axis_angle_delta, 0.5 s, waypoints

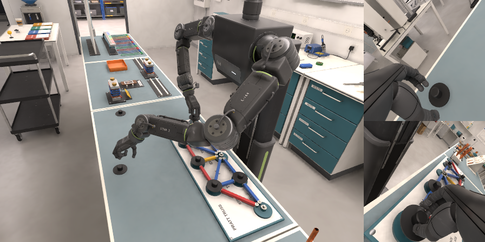R 155 -203 65, -1 -1 -100, -11 99 -1, 16, tips 12 24 104, 20 53 106, 4 51 105, -8 33 50, -18 33 44. L 567 12 79, -1 -1 -100, -95 33 1, 43, tips 12 -11 104, 20 -67 105, 6 -67 105, -8 -33 55, -18 -33 50. Base. Camera 639 757 737, -33 -77 -55, -93 37 3

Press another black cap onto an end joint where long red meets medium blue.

right position: 0.0 0.2 -0.3; rotation: 0.98 0.01 -0.22 0.2; gripper: 0.1; thumb: 0.3 1.9 -0.6; index: -0.2 -1.1 -0.4; middle: 0.0 -0.7 -0.3; ring: 0.0 0.1 -0.2; little: 0.0 0.1 -0.1
left position: 3.5 -1.0 -3.0; rotation: 0.12 -0.10 0.99 4.9; gripper: 4.3; thumb: 0.0 0.0 0.0; index: 0.0 0.0 0.0; middle: 0.0 0.0 0.0; ring: 0.0 0.0 0.0; little: 0.0 0.0 0.0
base: 0.0 0.0 0.0
